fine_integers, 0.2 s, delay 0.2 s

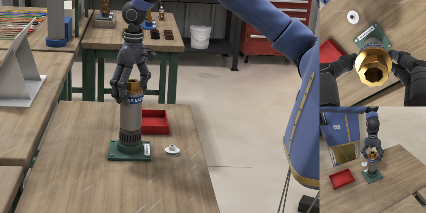R 709 119 201, 0 0 -100, 53 85 0, 65, tips 0 -44 177, 15 43 178, -15 43 178. Camera 491 1727 750, 7 -94 -34, -99 -9 5
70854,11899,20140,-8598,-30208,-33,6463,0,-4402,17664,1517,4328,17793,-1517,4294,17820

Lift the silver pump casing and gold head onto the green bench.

70907,11802,20130,-510,-31384,-56,4561,0,-1006,16647,1517,1707,17210,-1517,1688,17202
